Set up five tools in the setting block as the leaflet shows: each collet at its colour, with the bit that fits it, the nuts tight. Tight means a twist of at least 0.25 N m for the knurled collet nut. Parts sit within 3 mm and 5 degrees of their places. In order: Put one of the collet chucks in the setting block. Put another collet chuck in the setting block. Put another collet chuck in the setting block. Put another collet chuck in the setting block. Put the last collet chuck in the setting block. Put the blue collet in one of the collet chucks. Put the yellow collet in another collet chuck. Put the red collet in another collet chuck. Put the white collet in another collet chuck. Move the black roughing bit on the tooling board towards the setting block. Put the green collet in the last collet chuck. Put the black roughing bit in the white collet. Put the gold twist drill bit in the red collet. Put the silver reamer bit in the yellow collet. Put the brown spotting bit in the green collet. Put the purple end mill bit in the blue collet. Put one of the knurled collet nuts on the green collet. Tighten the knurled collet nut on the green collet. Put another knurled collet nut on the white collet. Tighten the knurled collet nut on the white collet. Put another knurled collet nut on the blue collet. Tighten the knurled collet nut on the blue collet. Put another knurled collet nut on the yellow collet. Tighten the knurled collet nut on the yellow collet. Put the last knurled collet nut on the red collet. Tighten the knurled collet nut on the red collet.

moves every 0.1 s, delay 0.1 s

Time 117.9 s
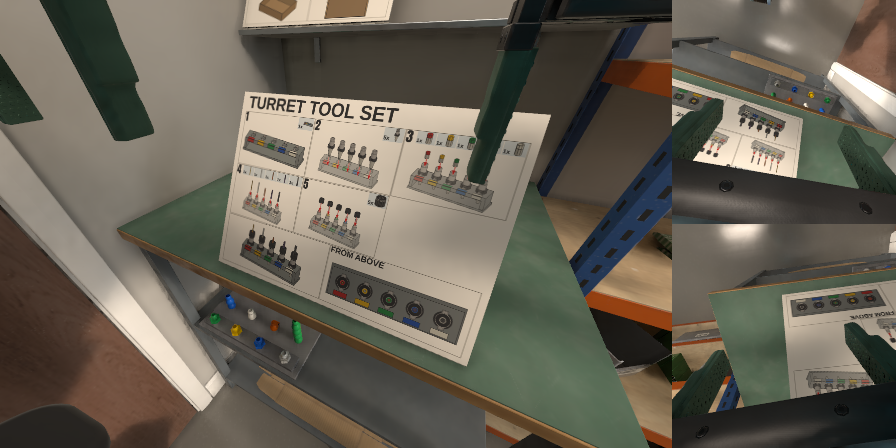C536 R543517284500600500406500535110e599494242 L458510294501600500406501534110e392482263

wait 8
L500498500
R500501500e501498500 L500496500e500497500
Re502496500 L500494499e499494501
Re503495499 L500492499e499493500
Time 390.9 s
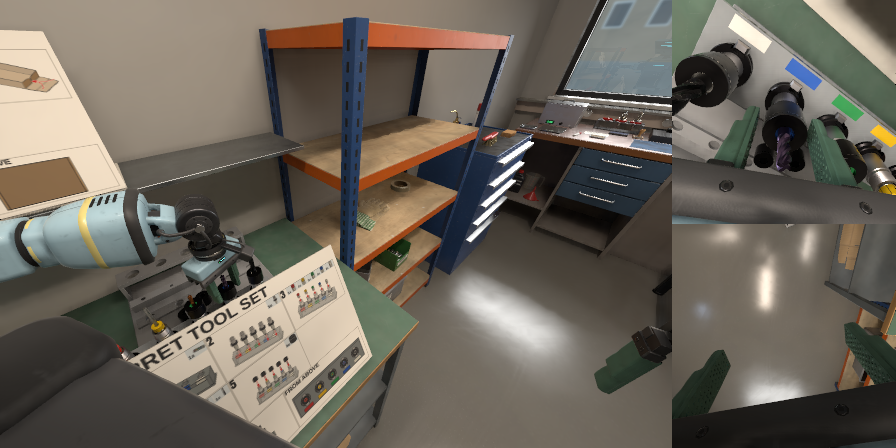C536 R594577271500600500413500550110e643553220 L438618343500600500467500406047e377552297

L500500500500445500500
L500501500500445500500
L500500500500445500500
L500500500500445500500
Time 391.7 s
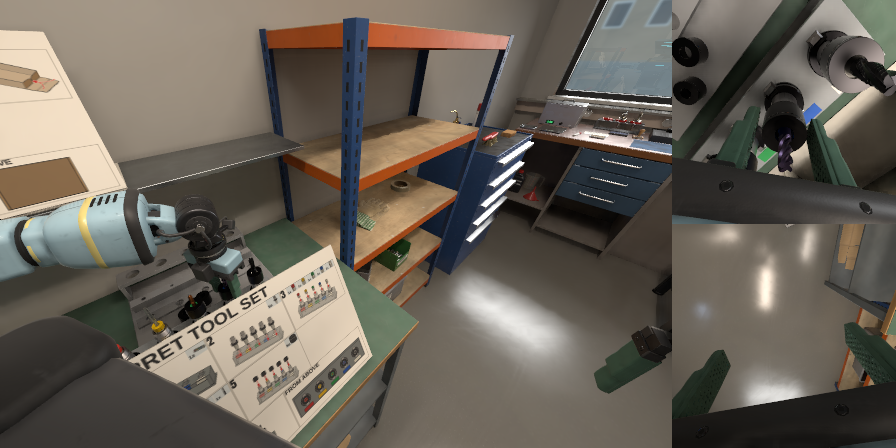C536 R594577271500600500413500550110e643553220 L438618343500600500597500475038e377551297

hold
L500500500500504500500
L500500500500522500500
L500500500500541500500
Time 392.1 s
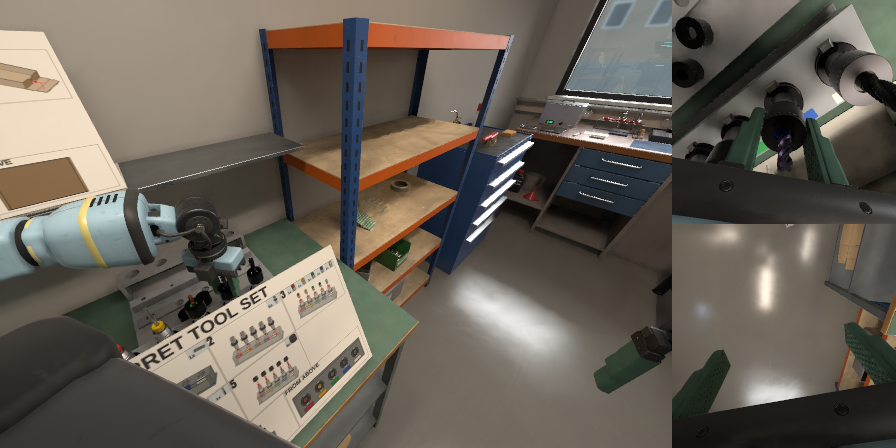C536 R594578271499600500413500550110e643553220 L438618343500600500599500483036e377552297

L500500500500549500500
L500501500500550500500
L500501500500551500500
L500501500500551500500
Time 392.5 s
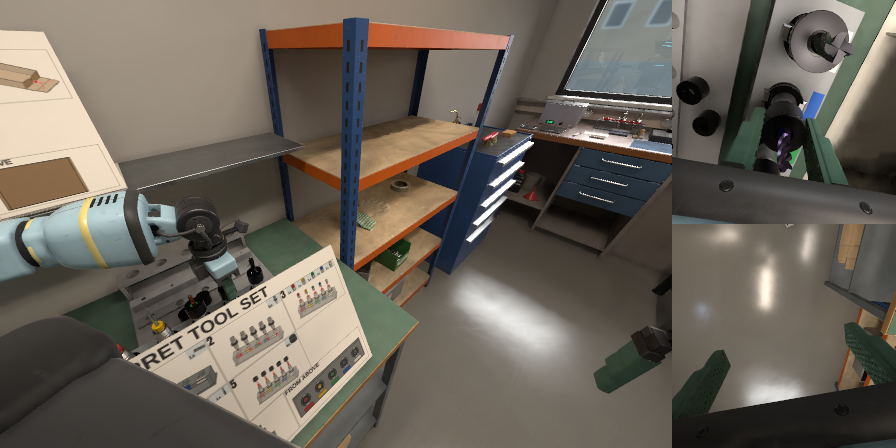C536 R594577271500600500413500550110e643553220 L438618343500600500566500425036e377552297

L500501500500551500500e500497501
L500501500500551500500
L500501500500551500500
L500501500500551500500
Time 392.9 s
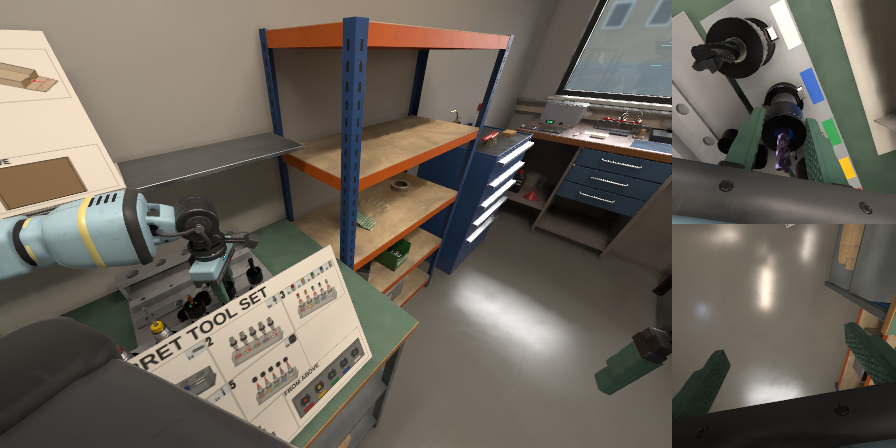C536 R594577271499600500413500550110e643553220 L438618343500600500495500400036e376551297

L500501500500551500500
L500501500500547500500
L500501500500530500500
hold
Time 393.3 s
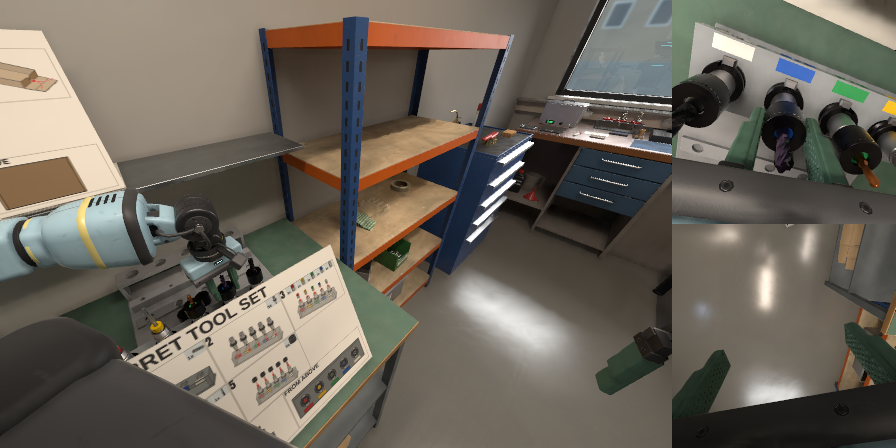C536 R594577271500600500413500550110e643553220 L438618343500600500429500429036e376551297

hold
hold
L500500500500502500513
hold
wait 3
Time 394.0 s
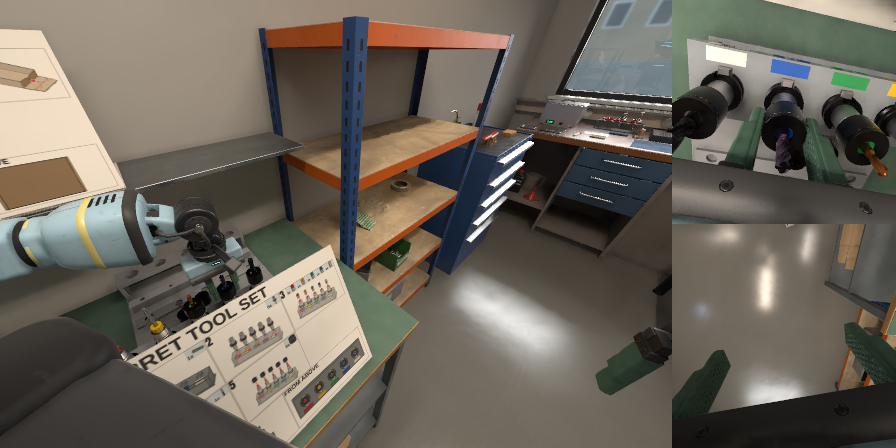C536 R594577271500600500413500550110e643553220 L438618342500600500423500436036e376552296

hold
hold
hold
L500494500
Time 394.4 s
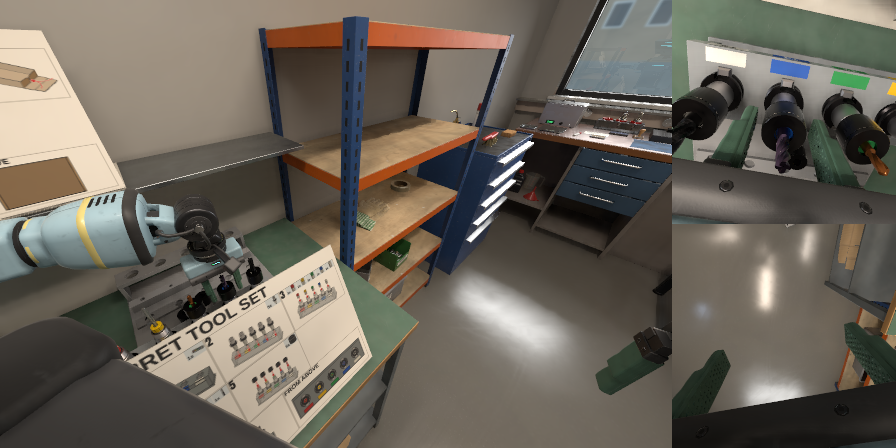C536 R594577271500600500413500550110e643553220 L438618342500600500423500437049e376552297

L500482500
L499475501500496500500
L497477504500490500500
L492485507500479500500e499493498
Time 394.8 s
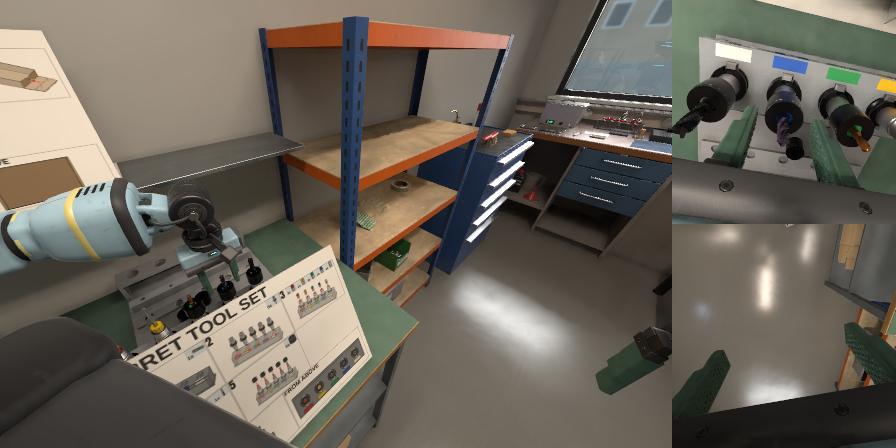C536 R594577271500600500413500550110e643553220 L437610343500600500425500433049e376550296

L486493510501468501500
L481499510501461502500
L479504508500459502500
L481505507500458501500
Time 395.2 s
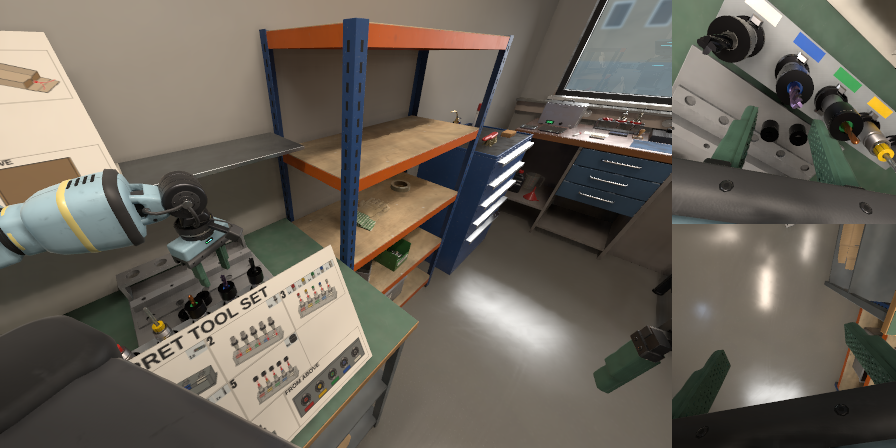C536 R594578272499600500413500550110e643553220 L431608347498600500466500406049e375549295

L482506505500458501500
L484507504500459501500
L487508504501459500500
L491508505501459499500
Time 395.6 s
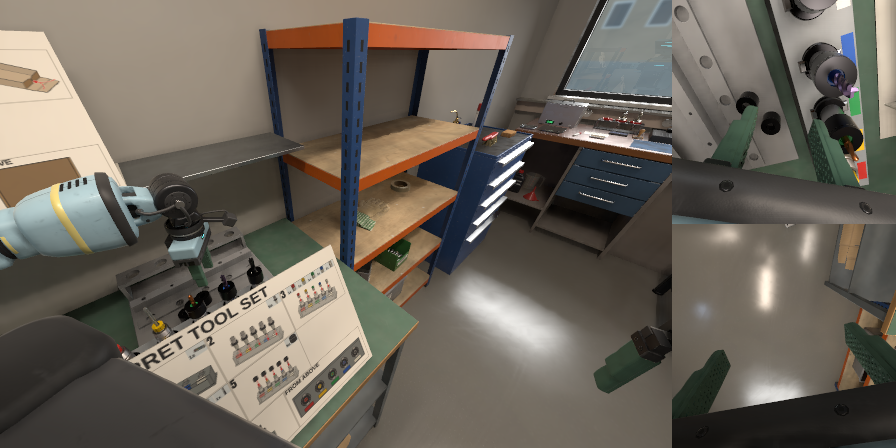C536 R594578271499600500413500550110e643553220 L423611350497600499536500407049e373550292

L494509505501459498500
L497511506502458497500
L500512507503458497500
L500516508504459498500
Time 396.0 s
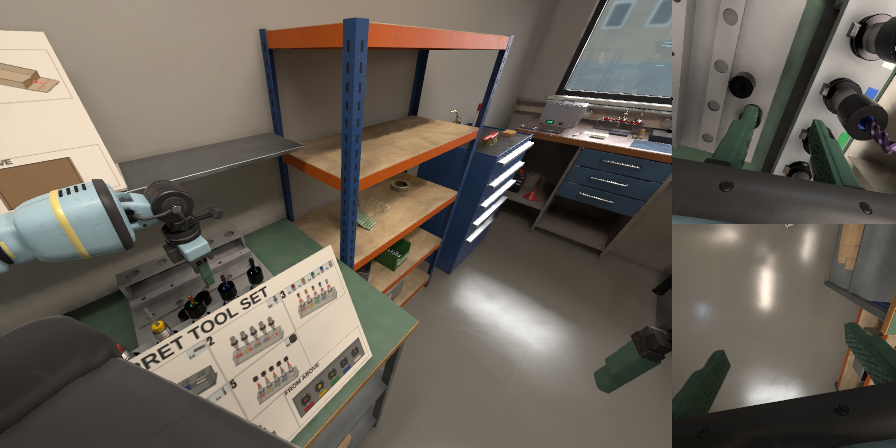C536 R594578271500600500413500550110e643553220 L421615352501600500580500440049e373551292

L499520509503459499500e501500502
L496524509502459500500
L492527509501458500500
L487529505499459500500
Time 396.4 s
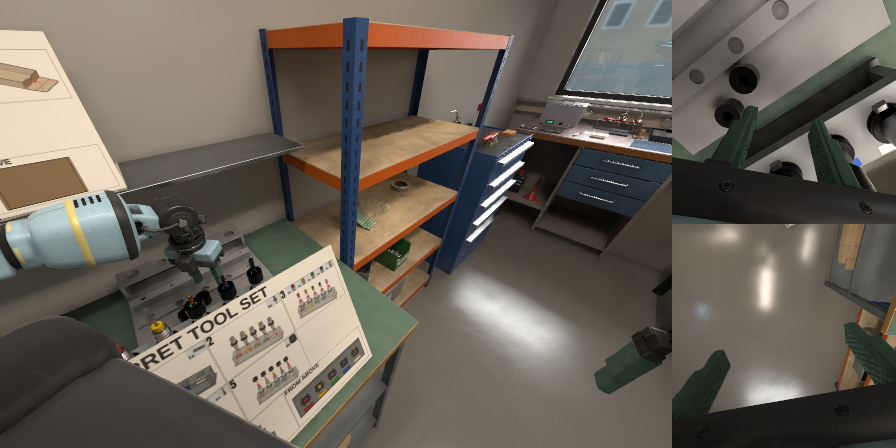C536 R594577271499600500413500550110e643553220 L420624356500600505600500498049e374552293

L479527502498460499500
L477524499497467499500
L481521497497477499500
L488515497498487499500
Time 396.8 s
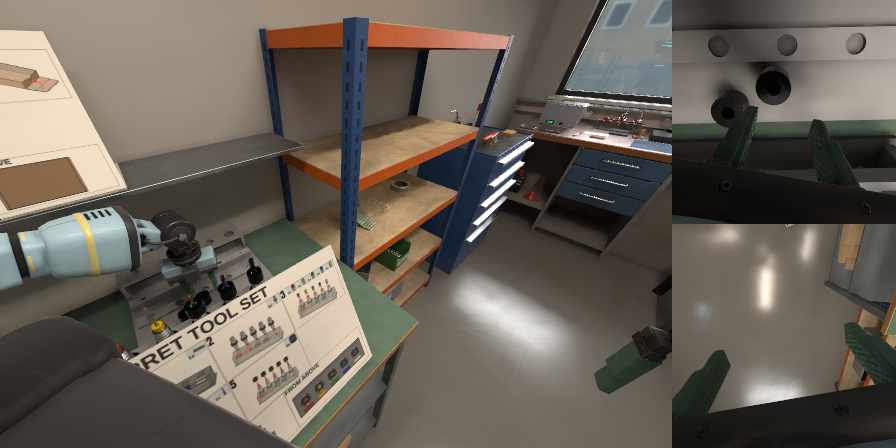C536 R594577271500600500413500550110e643553220 L411636356499600501587500550049e374554293

L494507499
hold
L501500500
hold
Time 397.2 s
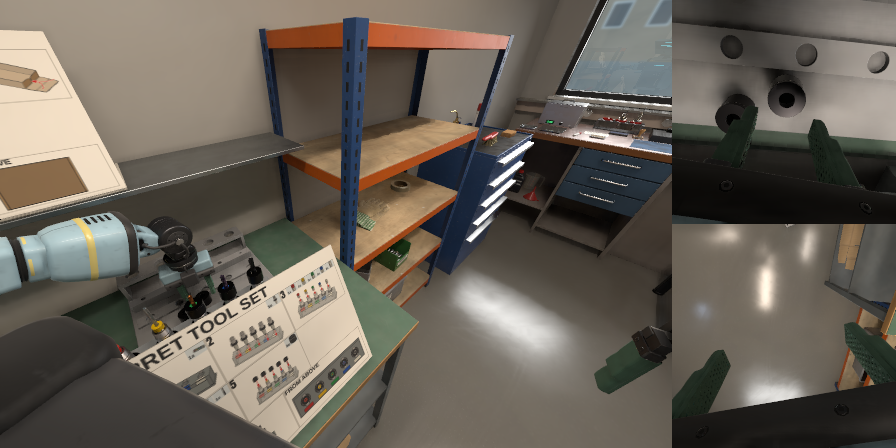C536 R594577271500600500413500550110e643553220 L409639356500600500583500556049e374555293

L498500503
L494501508
L493505509
L495510506
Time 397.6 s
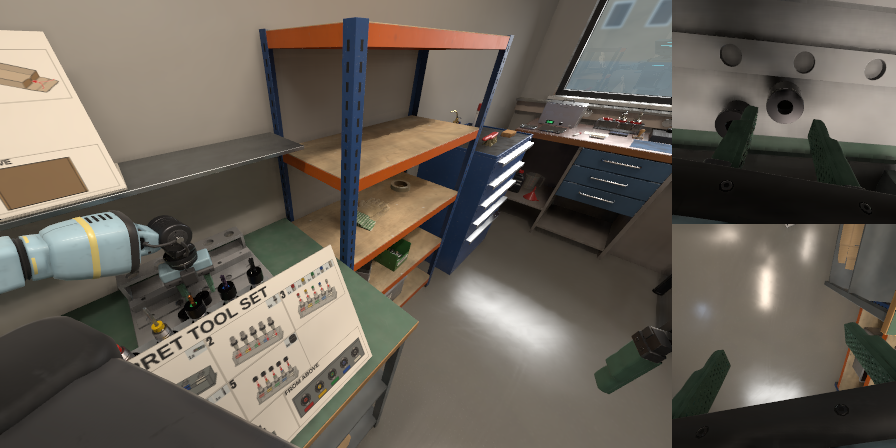C536 R594577271500600500413500550110e643553220 L407640358500600500583500556049e375555294

L498514503
L500518501
L500516500
L500509500
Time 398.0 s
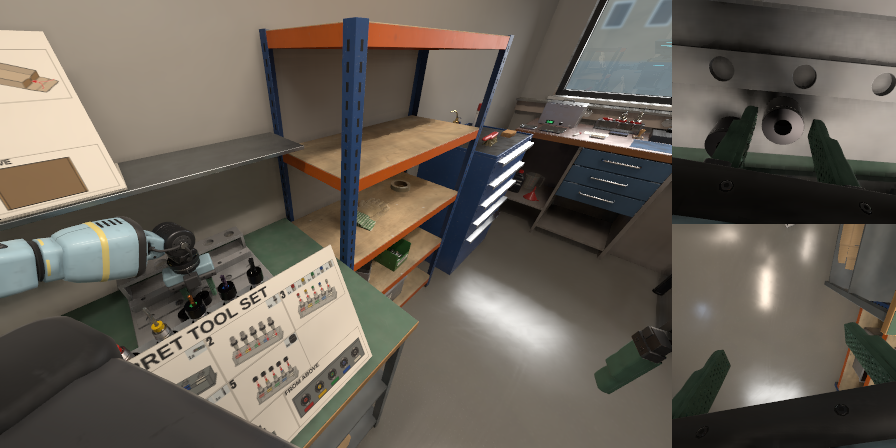C536 R594577271500600500413500550110e643553220 L407646359500600500583500556049e376557296

L499503500500500500460
L500501500500500500460
L500500500500500500460
L500500500500500500490
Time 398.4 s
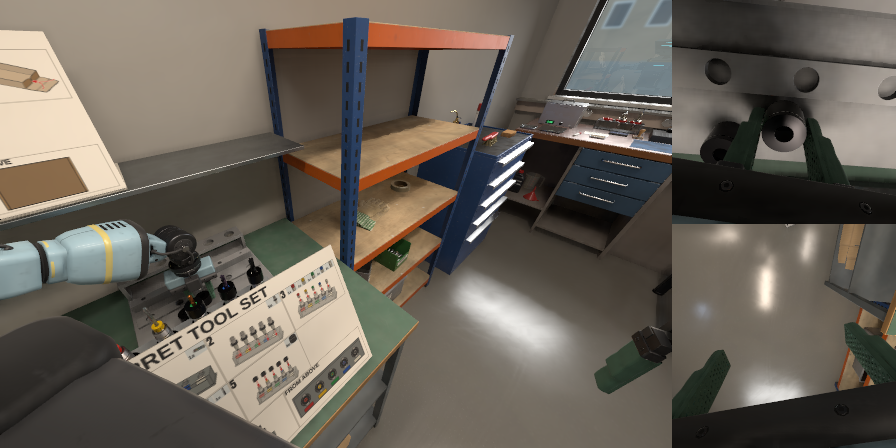C536 R594577271500600500413500550110e643553220 L406647359500600500583500556037e377558296

L501495500500500500490
L501488501501499500490
L505482502503497502500
L513479503505495503500
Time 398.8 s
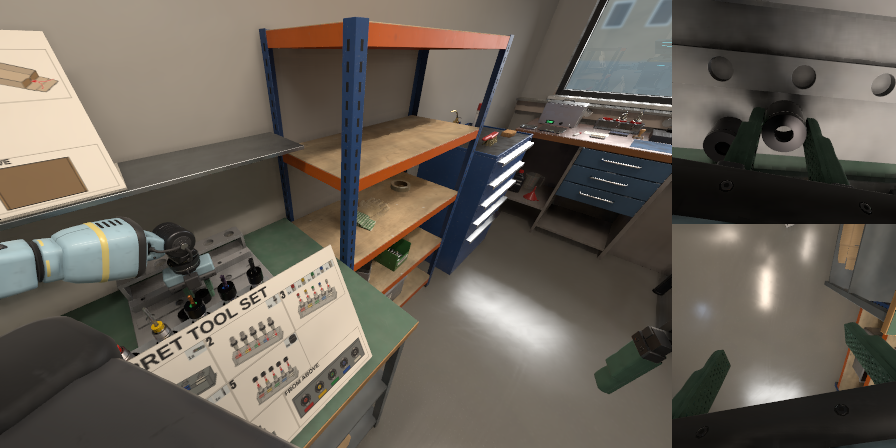C536 R594577271500600500413500550110e643553220 L407644359499600501582500557037e376557296

L520475503505491504500
L525468501503486504500e503491505
L528461498501482502500e504489507
L529455496500479500500
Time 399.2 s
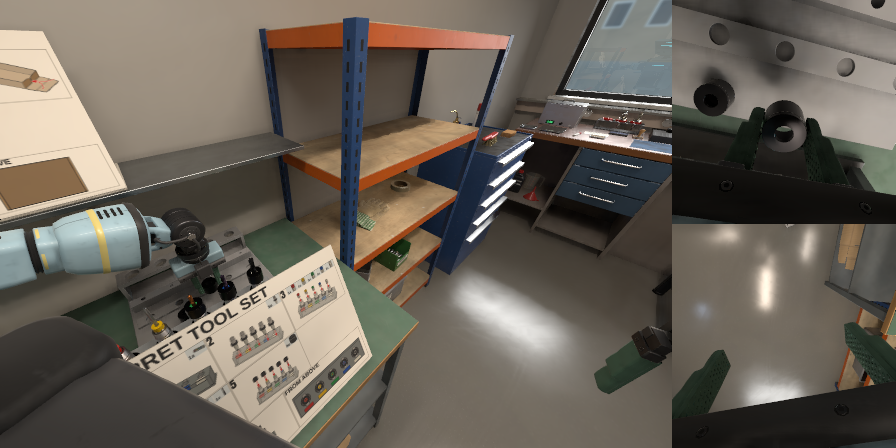C536 R594577271500600500413500550110e643553220 L416631360493600507571500570037e376554296

L530453495499478499500
L531452496499477498500
L532454494498477498500
L533455490498477498500
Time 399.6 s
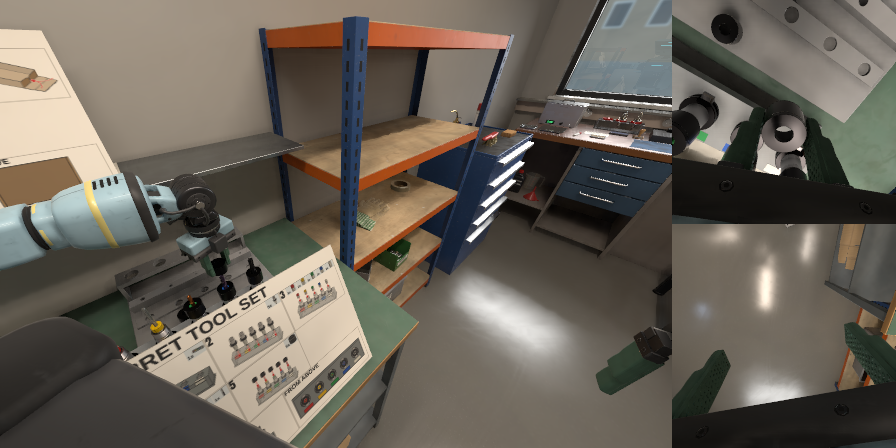C536 R594577271500600500413500550110e643553220 L430611358494600504544499590037e379550299

L533459486498478497500
L533465482499479497500
L530473482499482497500e507491507
L525481484499485497500e506491505
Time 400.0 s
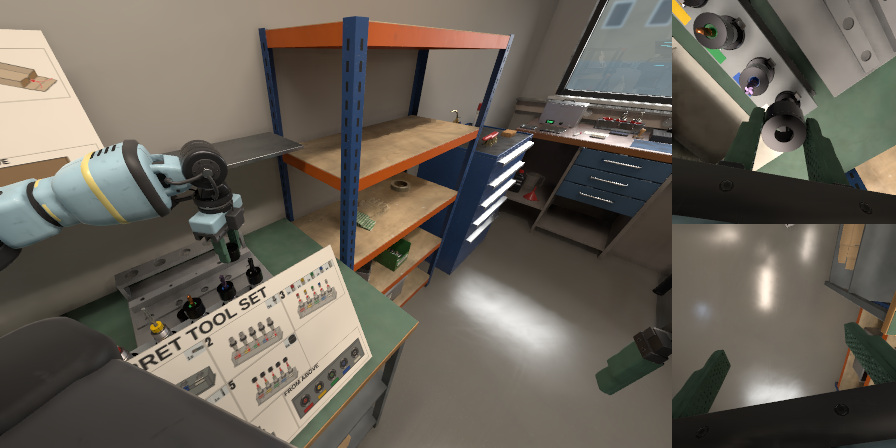C536 R594577271500600500413500550110e643553220 L444594351497600501513500599037e383546304

L516488489499490498500
L507495495500496499500
hold
L500500500
